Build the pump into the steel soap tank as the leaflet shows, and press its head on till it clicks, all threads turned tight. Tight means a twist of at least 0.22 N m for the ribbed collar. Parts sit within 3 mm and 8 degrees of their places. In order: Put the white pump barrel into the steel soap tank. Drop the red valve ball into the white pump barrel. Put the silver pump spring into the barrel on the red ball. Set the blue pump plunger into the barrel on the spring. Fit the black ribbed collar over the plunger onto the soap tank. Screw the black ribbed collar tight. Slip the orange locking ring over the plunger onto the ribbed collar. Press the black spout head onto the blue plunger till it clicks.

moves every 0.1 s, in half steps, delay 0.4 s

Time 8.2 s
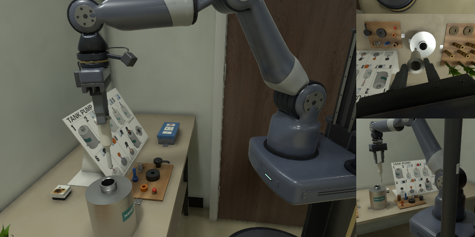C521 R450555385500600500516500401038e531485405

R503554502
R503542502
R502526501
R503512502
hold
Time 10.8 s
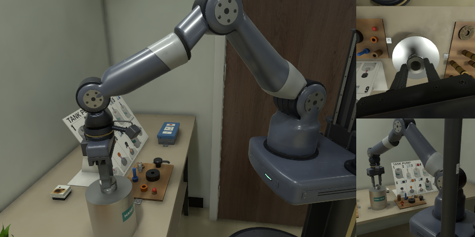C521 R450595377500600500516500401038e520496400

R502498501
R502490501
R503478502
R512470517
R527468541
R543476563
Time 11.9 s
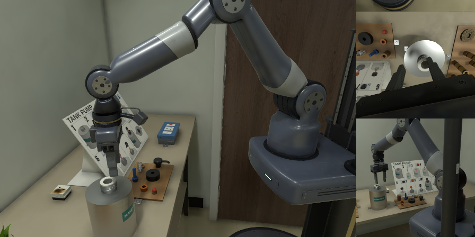C521 R455589385500600500516500401051e526489404

R539568555
R532574544
R523570533
R517562521
R510546510
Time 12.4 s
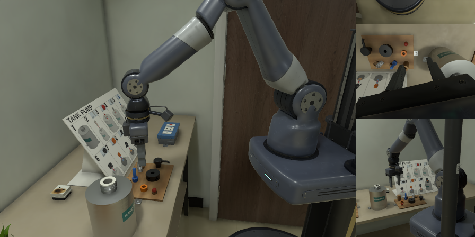C521 R469597405500600500516500401051e531483414

R505532504
R502518501
hold
R502500501
hold
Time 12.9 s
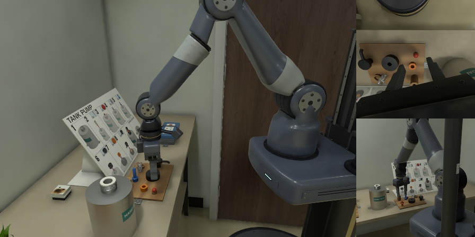C521 R474615413500600500516500401051e524489416

hold
R502508501500500500483
R500522500
R498534499
R498542499
R500540500
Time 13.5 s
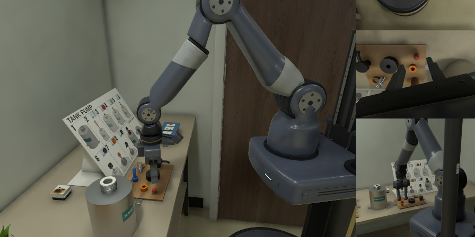C521 R474618413500600500516500401051e522490416

R500534500
R500524500
R502518501
R502510501
hold
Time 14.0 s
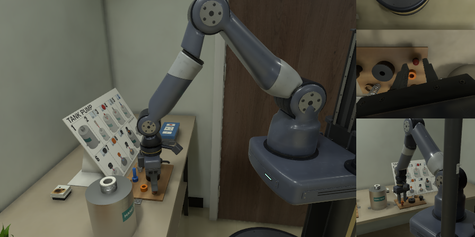C521 R474627413501600500516500401034e517496416

hold
hold
R502498501499500502478
hold
R502498501500500500500
hold
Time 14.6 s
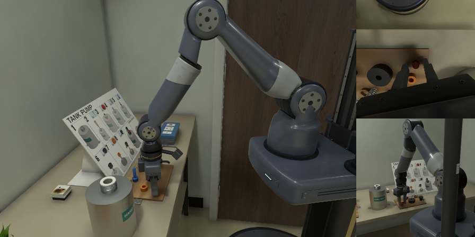C521 R474632413500600500516500401034e514500415

hold
hold
R502490501
R502476501
R500450500
R498424499
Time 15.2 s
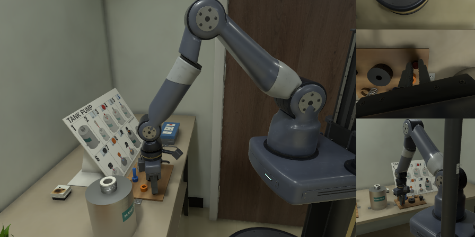C521 R474632413500600500516500401015e514499416

R494404491
R489396482
R480400470
R472402458
R464414445
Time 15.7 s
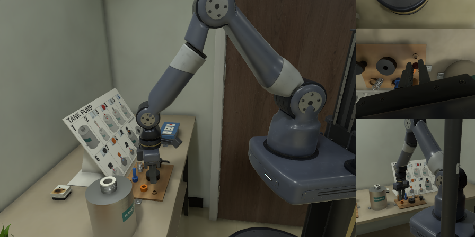C521 R473619412500600500516500401015e520493416

R455434433
R447458422
R443482416
R448498423
R457504434
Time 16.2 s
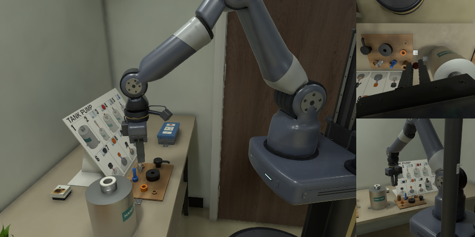C521 R467595403500600500516500401015e531483413

R468504450
R478502466
R491500483
hold
R500498500
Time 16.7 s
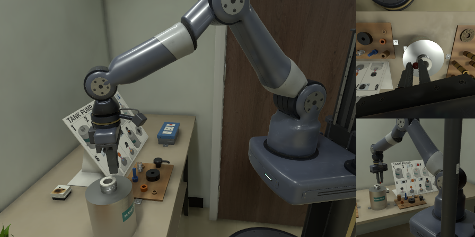C521 R454590382501600500516500401015e524491403

hold
hold
R500508503
R499518504
R499520504
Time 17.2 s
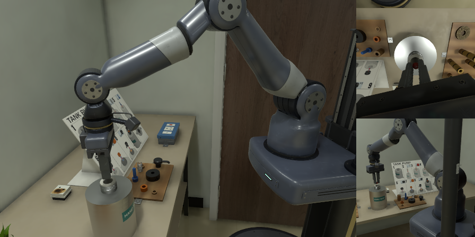C521 R450590376500600500516500401015e522494400

R500514503
hold
R502502501
hold
hold
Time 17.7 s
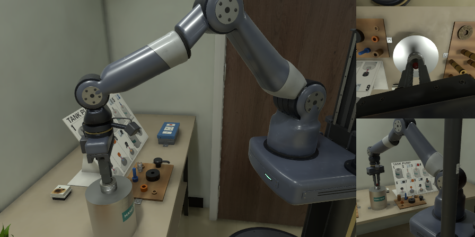C521 R450593377500600500516500401015e521496400

R503498502500500500523
hold
R502498501
hold
hold
hold
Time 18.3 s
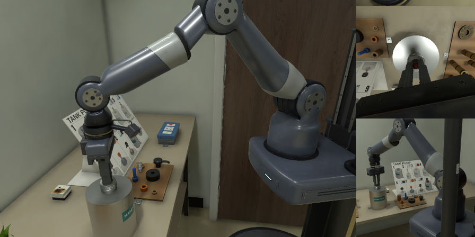C521 R450594377500600500516500401020e520496400

R503496502
R502484504
R502472514
R506470542
R511476574
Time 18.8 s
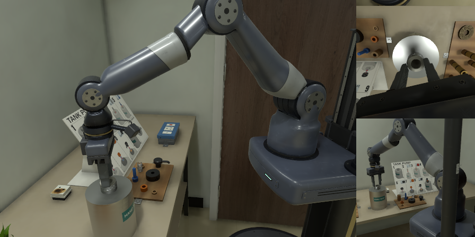C521 R450594377500600500516500401038e520496400

R513488595
R511500607
R515512609
R515524609
R512534603
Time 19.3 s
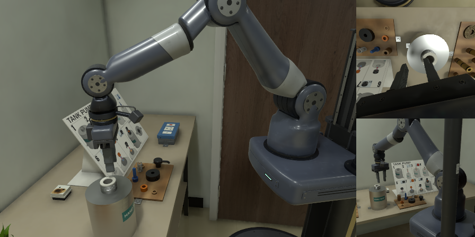C521 R451589388500600500516500401038e523492405

R512542600
R512548597
R513552595
R511552591
R511550584
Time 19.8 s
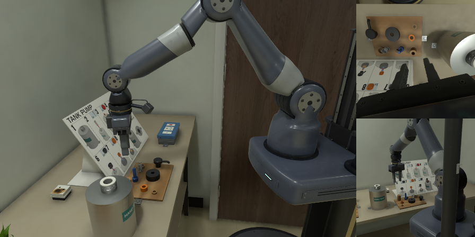C521 R453594414500600500516500401038e523489418

R509552564
R507552540
R504542521
R502526507
R502512501
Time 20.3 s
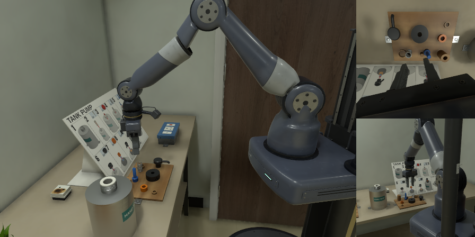C521 R456610441500600500516500401038e519495431

hold
hold
R500510500
R500522500
R500532500
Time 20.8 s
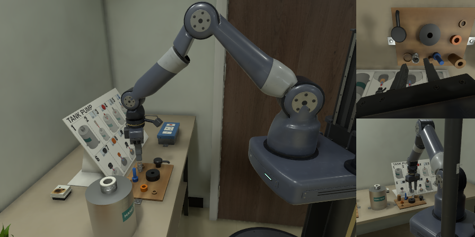C521 R456618445500600500516500401038e515500435

R500534500
R500528500
R503520500
R503508500
hold
hold
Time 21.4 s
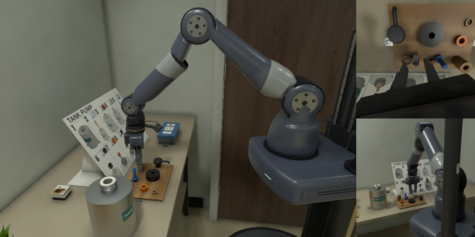C521 R456623445500600500516500401038e512504435

R502500501500500500480
hold
hold
hold
hold
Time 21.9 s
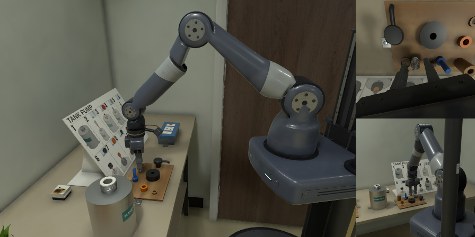C521 R456627445500600500516500401038e511506435

hold
R501490498
R500474500
R501452498
R502428497
R499414482
R497412458
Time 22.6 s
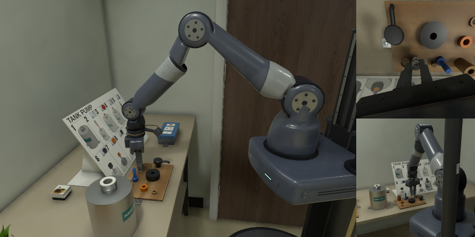C521 R456627445500600500516500401020e511506435

R495420434
R494432422
R493438417
R493438414
R492440411
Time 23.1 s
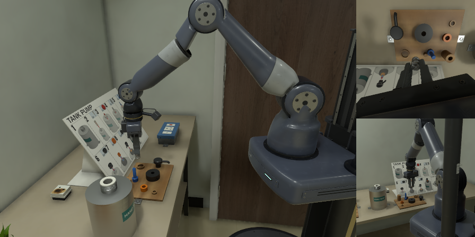C521 R455608441500600500516500401020e519495431

R492446408
R493458407
R491468400
R491482400
R492496401
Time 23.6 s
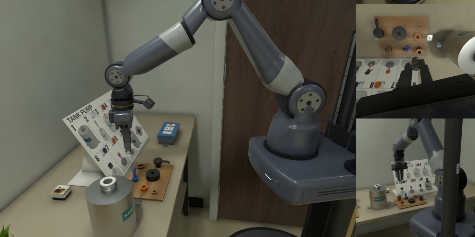C521 R453590417500600500516500401020e525488419

R493504414
R494504425
R497502445
R498500463
R500500480
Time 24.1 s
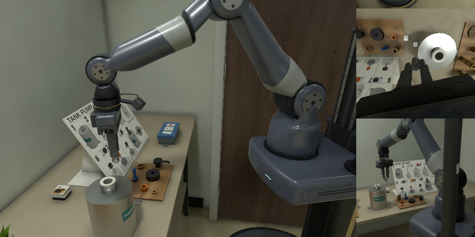C521 R451584393500600500516500401020e525489407

hold
R502498501499500502500
hold
hold
R500506503
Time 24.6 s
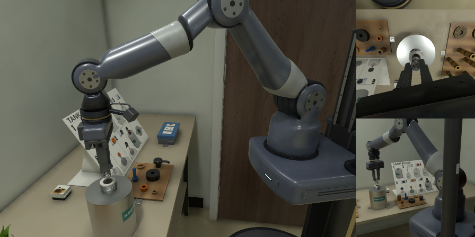C521 R450585377501600500516500401020e523493401

R500514503
R502516504
R503516502
R502522501
R502526501
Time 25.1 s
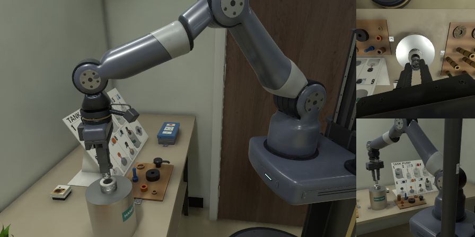C521 R450585376500600500516500401020e523493401

R503524502
R503518502
R502510501
hold
hold
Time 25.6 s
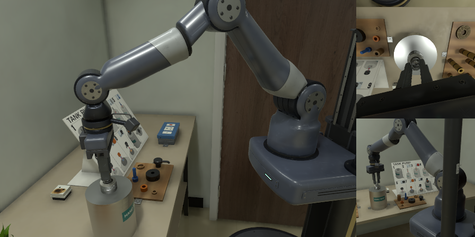C521 R450591377500600500516500401020e521495400

hold
R502498501500500500512
hold
hold
hold
R502490504
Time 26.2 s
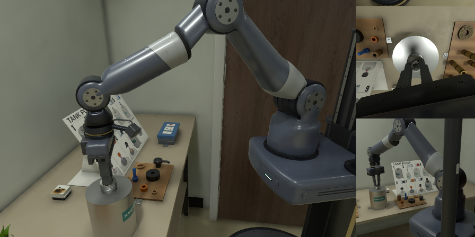C521 R450594377500600500516500401020e521496400

R502478507
R503472525
R508472556
R510482583
R510494598
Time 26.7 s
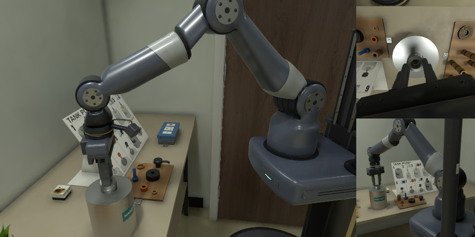C521 R450594377500600500516500401032e521496400

R512508603
R512520603
R512534597
R510546593
R510556586
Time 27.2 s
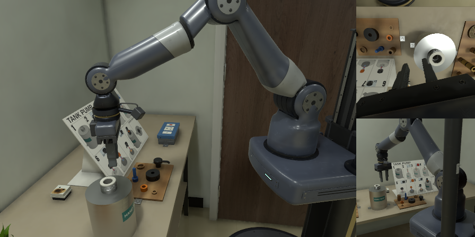C521 R451589393500600500516500401032e524490408

R511562578
R507560563
R506556542
R505546524
R504534511
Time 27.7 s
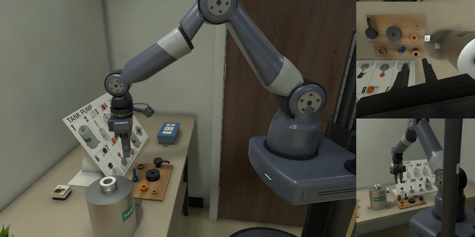C521 R454599419500600500516500401032e521491420

R502520504
hold
R502500501
hold
hold
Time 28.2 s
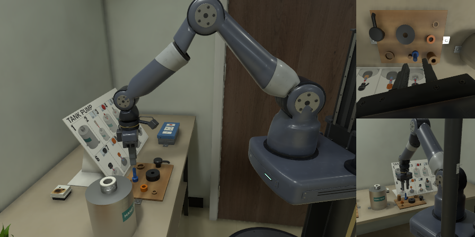C521 R454614430500600500516500401032e516498426

R500512500
R499526502
R500534500
R500534500
R502532501
R502524501
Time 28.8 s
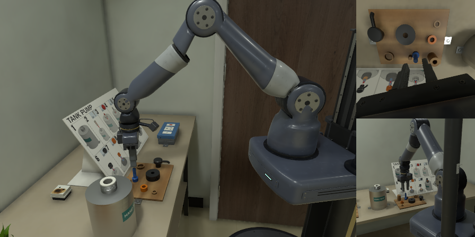C521 R454615430500600500516500401032e515499426

R503512500
hold
hold
hold
R502498501500500500468
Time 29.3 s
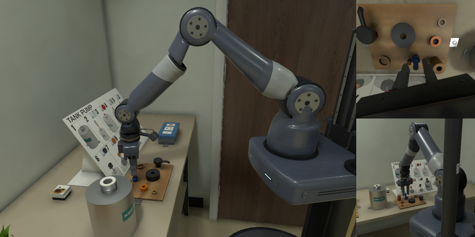C521 R454625430500600500516500401032e511504426

hold
hold
hold
hold
hold
R500490500
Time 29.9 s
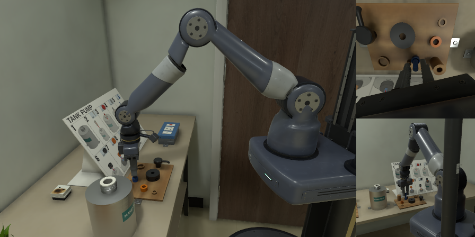C521 R454625430500600500516500401020e511504426

R500476500
R501454498
R501428498
R501410488
R500406470
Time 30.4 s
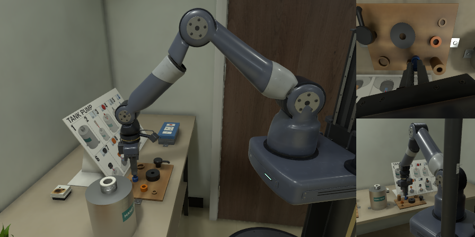C521 R454625430500600500516500401010e511504426

R498408450
R495414438
R495422431
R494428425
R495440418
